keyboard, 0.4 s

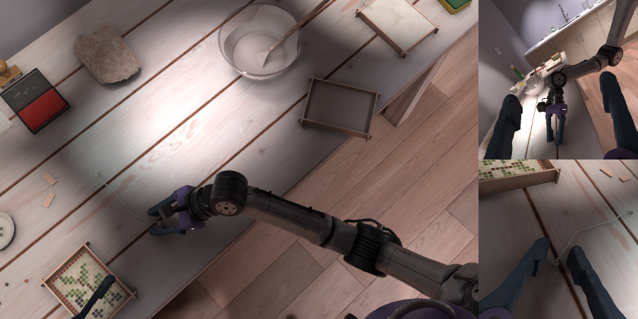R -196 1145 296, -77 63 -10, -12 0 99, 25. L -189 905 88, 74 7 66, 62 29 -73, 100. Camera 1929, -1 93 36, 100 2 0

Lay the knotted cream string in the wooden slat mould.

R> f8 w1
